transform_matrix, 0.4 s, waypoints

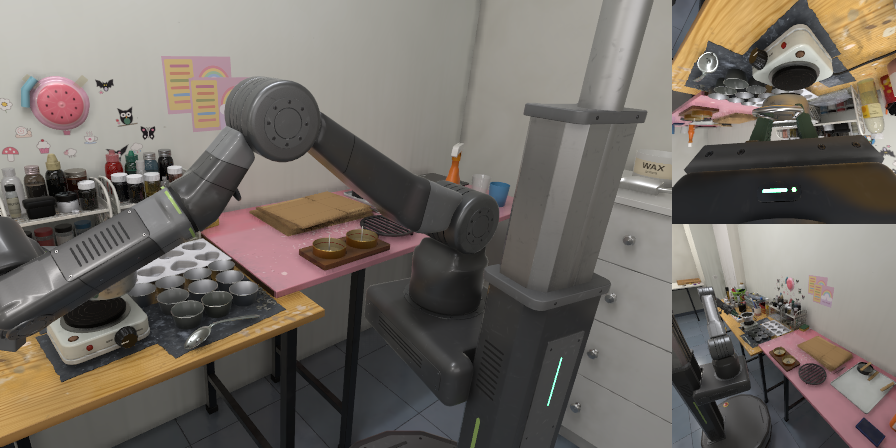R 184 660 917, 72 -25 -64, 32 95 0, 31. Base. Camera -545 560 1292, 84 -41 -36, -42 -90 5
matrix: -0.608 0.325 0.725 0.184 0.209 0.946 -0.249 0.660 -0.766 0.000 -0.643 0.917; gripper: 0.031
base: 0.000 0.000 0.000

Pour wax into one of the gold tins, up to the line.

matrix: -0.557 0.500 0.663 0.210 0.313 0.866 -0.390 0.580 -0.769 -0.010 -0.639 0.923; gripper: 0.000
